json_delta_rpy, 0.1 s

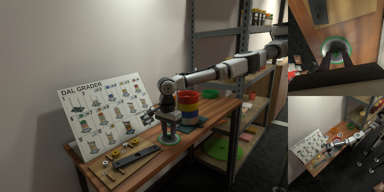R 585 616 18, -1 0 -100, 99 -14 -1, 34. Base. Camera 245 1148 407, 63 -72 -30, -77 -63 -9

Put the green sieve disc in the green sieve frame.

{"arm": {"position": {"x": 0.3, "y": -0.3, "z": 0.1}, "grip": 0.00}}
